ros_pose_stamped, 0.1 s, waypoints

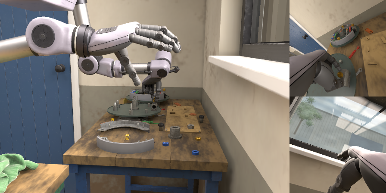R 381 -256 310, 70 26 -67, 71 -17 68, 96, tips 15 -12 123, 26 105 124, 5 106 125, -16 106 122, -40 102 103. L 328 448 90, 1 0 -100, 57 -82 0, 12, tips 15 -28 124, 22 -66 126, 5 -43 74, -11 -40 66, -27 -38 59. Base. Camera 423 -826 346, -11 98 -19, 99 11 0
right_pose: {position: {x: 0.3811, y: -0.2556, z: 0.3101}, orientation: {x: 0.665, y: 0.625, z: 0.377, w: 0.158}}
right_gripper: {position: 0.0960}
right_thumb: {thumb_x: 0.0150, thumb_y: -0.0121, thumb_z: 0.1231}
right_index: {index_x: 0.0259, index_y: 0.1054, index_z: 0.1244}
right_middle: {middle_x: 0.0050, middle_y: 0.1063, middle_z: 0.1253}
right_ring: {ring_x: -0.0161, ring_y: 0.1062, ring_z: 0.1217}
right_little: {little_x: -0.0397, little_y: 0.1020, little_z: 0.1032}
left_pose: {position: {x: 0.3277, y: 0.4479, z: 0.0905}, orientation: {x: -0.955, y: -0.296, z: -0.003, w: 0.001}}
left_gripper: {position: 0.0117}
left_thumb: {thumb_x: 0.0152, thumb_y: -0.0278, thumb_z: 0.1242}
left_index: {index_x: 0.0221, index_y: -0.0656, index_z: 0.1259}
left_middle: {middle_x: 0.0050, middle_y: -0.0434, middle_z: 0.0740}
left_ring: {ring_x: -0.0113, ring_y: -0.0401, ring_z: 0.0660}
left_little: {little_x: -0.0271, little_y: -0.0377, little_z: 0.0594}
base: {forward: 0.0000, left: 0.0000, turn_left: 0.000}

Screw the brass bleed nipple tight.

right_pose: {position: {x: 0.3808, y: -0.2557, z: 0.3100}, orientation: {x: 0.666, y: 0.627, z: 0.375, w: 0.155}}
left_pose: {position: {x: 0.3271, y: 0.4485, z: 0.0904}, orientation: {x: -0.955, y: -0.295, z: -0.001, w: 0.001}}
left_gripper: {position: 0.0125}
left_thumb: {thumb_x: 0.0143, thumb_y: -0.0276, thumb_z: 0.1242}
left_index: {index_x: 0.0216, index_y: -0.0662, index_z: 0.1259}
left_middle: {middle_x: 0.0050, middle_y: -0.0436, middle_z: 0.0737}
left_ring: {ring_x: -0.0115, ring_y: -0.0400, ring_z: 0.0651}
left_little: {little_x: -0.0271, little_y: -0.0377, little_z: 0.0595}
base: {forward: 0.0001, left: -0.0004, turn_left: 0.000}
